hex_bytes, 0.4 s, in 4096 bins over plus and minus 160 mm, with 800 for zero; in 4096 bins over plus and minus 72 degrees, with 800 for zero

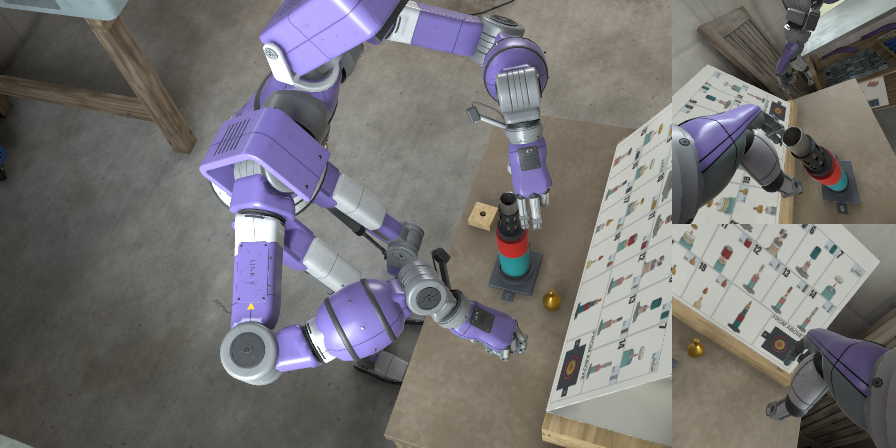R -32 1342 575, 0 100 0, 93 0 -36, 43, tips 15 7 124, 15 86 125, 7 44 75, -10 40 66. L 49 1279 814, 0 100 -1, -7 1 100, 67, tips 15 -5 125, 24 -87 126, 6 -88 126, -10 -41 64. Base. Camera 1527, -20 82 53, 97 23 0

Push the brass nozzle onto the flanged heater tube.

8008008008008008008C78008008008008008008008008008008008005CA74BBE08167B59EC4B580080080080080080080080080080080480D800800800
